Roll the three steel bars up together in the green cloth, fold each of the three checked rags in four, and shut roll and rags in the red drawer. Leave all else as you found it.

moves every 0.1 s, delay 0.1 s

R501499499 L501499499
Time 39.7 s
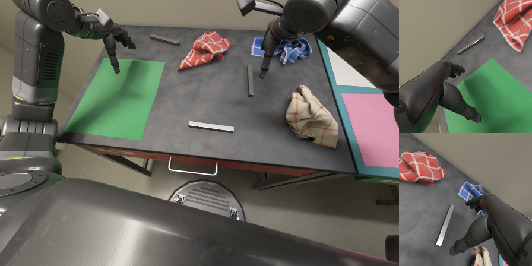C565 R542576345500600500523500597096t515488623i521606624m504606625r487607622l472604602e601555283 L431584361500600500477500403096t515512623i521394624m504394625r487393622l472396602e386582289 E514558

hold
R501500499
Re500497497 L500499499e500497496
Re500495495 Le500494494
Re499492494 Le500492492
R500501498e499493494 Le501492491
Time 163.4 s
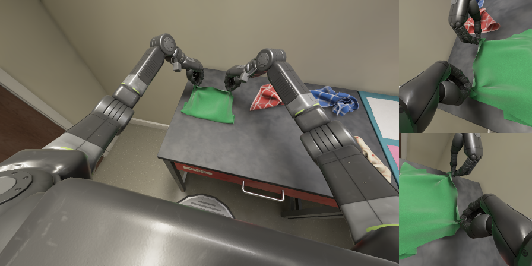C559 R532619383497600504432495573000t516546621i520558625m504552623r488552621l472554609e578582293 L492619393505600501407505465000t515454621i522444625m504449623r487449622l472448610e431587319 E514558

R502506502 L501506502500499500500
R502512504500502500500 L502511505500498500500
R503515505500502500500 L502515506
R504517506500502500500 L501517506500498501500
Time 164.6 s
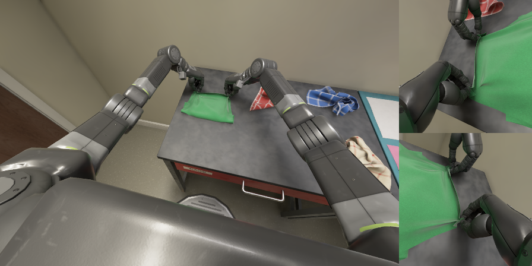C559 R534633388500600500435500576000t516546621i520558625m504552623r488552621l472554609e570581296 L492633398500600500408500462000t515454621i522444625m504449623r487450622l472448610e438587320 E514558

L500499499
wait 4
Rt501509496i500489496l500501500 Lt502491496i499509496m500500501r500499500l500499500
Rt500499500i500497498m500506501r499507501l499507501 Lt501501500i499501499m500493502r500492500l499494500
Rt499485503i500507500m500513502r500511500l499511500 Lt500515502i499491500m500485502r500487500l499485500
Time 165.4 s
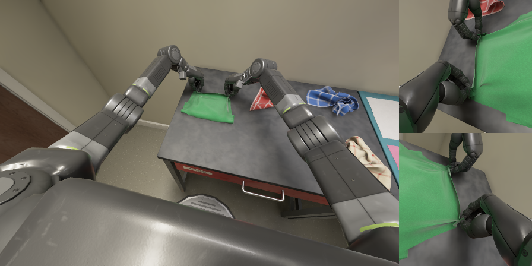C559 R535633388500600500435500576000t516546621i521558625m504552623r488552621l472554609e570581296 L492633398500600500408500461000t515454621i522444625m504449623r487450622l472447610e438586320 E514558

Rt499478503i500512500m500511501r500514500l500513500 Lt500522503i499487500r500485500l500482500
Rt499478502i500513500m500512501r501509499l501512499 L500498499t500522503i500486501m500487501r501490499
Rt500488501i500507500r500509500l501509500 Lt500512501i500492500r500491500
Rt500496500 Lt500504500i500498500
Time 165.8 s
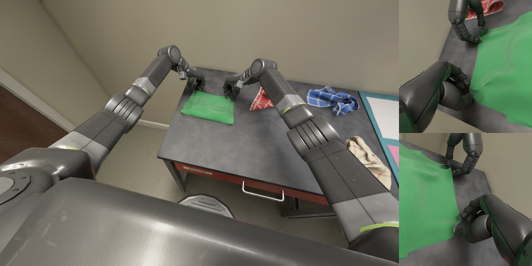C559 R535633388500600500435500576024t515527624i521568625m504565624r488565621l472568609e570581295 L492633398500600500408500461024t515473624i521432625m504434625r487435622l472430610e438586320 E514558

Ll501499500
hold
R501499499
hold
R501498499 L500498500
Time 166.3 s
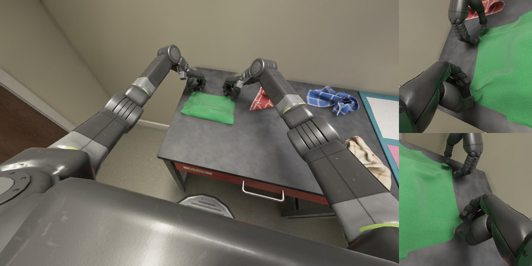C559 R535633388500600500435500576032t515523624i521570625m504570625r488571621l472572610e570581295 L492633398500600500408500461031t515477624i521430625m504430626r487430622l473428610e438586320 E514558

hold
R501498499
R501498499
R501498499 L500499499
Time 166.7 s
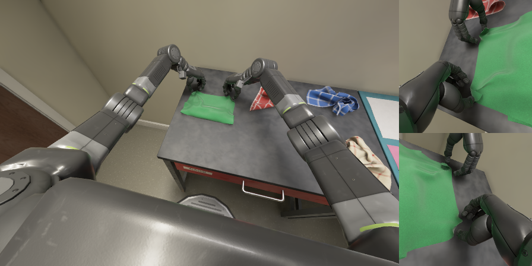C559 R535633388500600500435500576032t515523624i521570625m504570625r488571621l472572610e570581296 L492633398500600500408500461031t515477624i521430625m504430626r487430622l473428610e439586320 E514558

hold
R501498499
L500498499
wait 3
R502495502501501502500t500497500i500503500m500503500r500503500l500503500 L499494502501499498500t500505500i500495500m500495499r500495500l500495500
R505490504503502503500 L498490506502498497500t500503500i500496500m500497499r500496500l500496500
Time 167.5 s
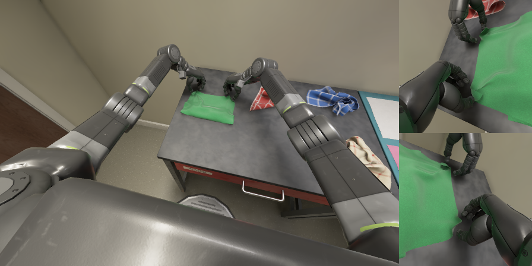C559 R535633388500600500435500576032t515523624i521570625m504570625r488571621l472573610e569580296 L492633398500600500408500461031t515477624i521430625m504430626r487430622l473428610e439586320 E514558

R507484505504503503500 L498485508502497495500t500508500i500492500m500492500r500492500l500492500
R508482502504503503500 L499484506502496496500t500511500i500489500m500488500r500489500l500489500
R509480499502503502500 L500483502501495497500t500516500i500484500m500484500r500486500l500486499
R509480495501503501500 L500484499501494500500t500518500i500483500m500483500r500483500l500487497
